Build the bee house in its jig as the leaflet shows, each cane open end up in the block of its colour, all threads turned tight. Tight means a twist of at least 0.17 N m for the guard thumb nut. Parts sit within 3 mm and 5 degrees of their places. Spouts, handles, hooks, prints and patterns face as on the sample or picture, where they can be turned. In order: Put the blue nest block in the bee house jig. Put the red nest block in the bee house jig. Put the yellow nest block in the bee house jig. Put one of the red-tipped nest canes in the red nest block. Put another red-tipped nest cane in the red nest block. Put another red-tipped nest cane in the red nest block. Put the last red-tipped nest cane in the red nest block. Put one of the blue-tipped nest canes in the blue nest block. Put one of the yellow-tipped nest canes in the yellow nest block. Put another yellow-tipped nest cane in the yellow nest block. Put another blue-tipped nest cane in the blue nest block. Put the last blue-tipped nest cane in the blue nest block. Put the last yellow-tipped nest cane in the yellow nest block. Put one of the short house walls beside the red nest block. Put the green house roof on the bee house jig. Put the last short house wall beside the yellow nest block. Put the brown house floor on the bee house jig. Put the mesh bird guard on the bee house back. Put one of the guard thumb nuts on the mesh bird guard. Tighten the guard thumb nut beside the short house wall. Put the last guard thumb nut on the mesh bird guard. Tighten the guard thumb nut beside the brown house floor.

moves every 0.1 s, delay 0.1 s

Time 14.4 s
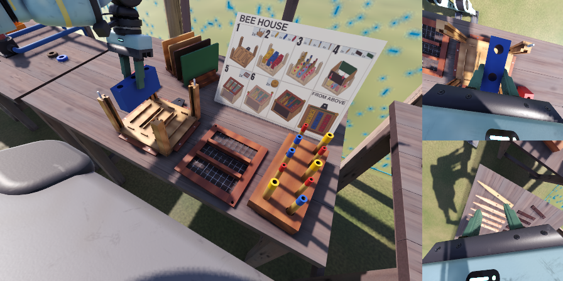C552 R618548254500600500482500598048e629523184 L446583359490595470412506548036e400525319 E529552

L515533497500500499500e509510506
L509525498e507508505
L503517500
L500509501
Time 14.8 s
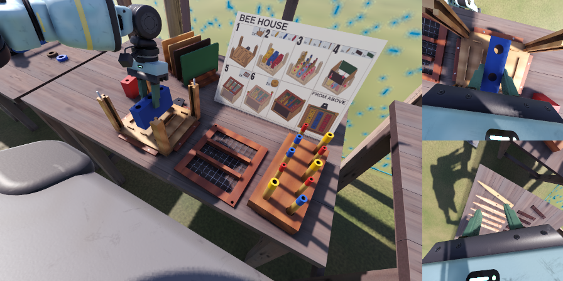C552 R618548254500600500482500598048e629523184 L452598357490595469413507548036e404529322 E529552

L500504500
L500501500
hold
hold
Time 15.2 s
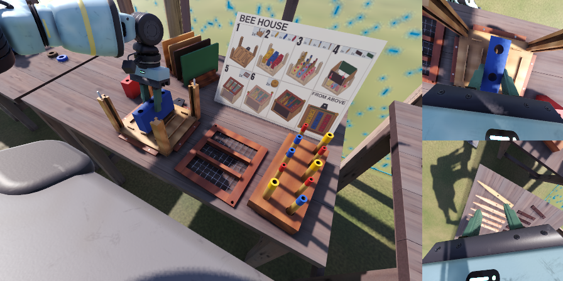C552 R618548254500600500482500598048e629523184 L453601357491595469413507548036e404530322 E529552

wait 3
L500500499
L500502498
L499504500
L499504503
L499503506
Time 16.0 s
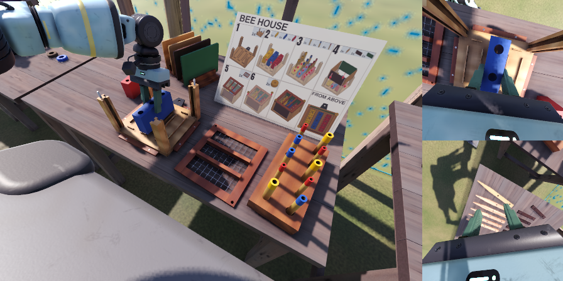C552 R618548254500600500482500598048e629523184 L452602357491595469413507548036e404531322 E529552

L499503506
L500503501501500502500
L501503498503500503500
L502503497504500503500
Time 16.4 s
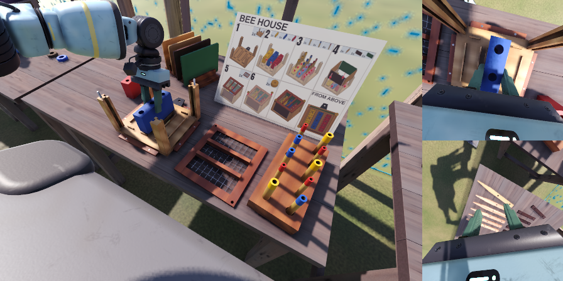C552 R618548254500600500482500598048e629523184 L452604359490595469413506548036e405532323 E529552

L502503498503500503500
hold
L500501499
hold
